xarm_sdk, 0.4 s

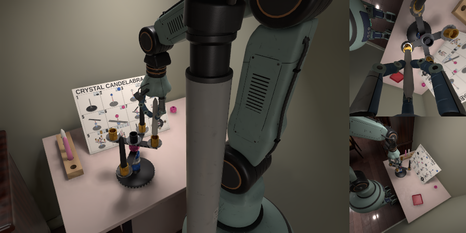R 295 -1 325, 1 -1 -100, 97 -24 1, 11, tips 0 -13 145, 12 8 145, -11 7 145. Base. Camera -165 403 769, 54 -59 -59, -70 -71 7
arm.set_servo_cartesian([294.9, -1.1, 325.4, 179.4, 0.3, 76.4])
arm.set_gripper_position(66)
arm.move_thumb(0.0, -12.9, 145.4)
arm.move_index(12.2, 7.6, 145.5)
arm.move_middle(-11.4, 6.8, 145.3)
base.move(0.0, 0.0, 0.0)

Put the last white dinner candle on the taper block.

arm.set_servo_cartesian([313.8, 40.8, 332.0, 179.4, 0.3, 75.0])
arm.set_gripper_position(132)
arm.move_thumb(0.0, 12.9, 128.5)
arm.move_index(-18.7, -10.6, 119.6)
arm.move_middle(19.6, -12.1, 118.4)
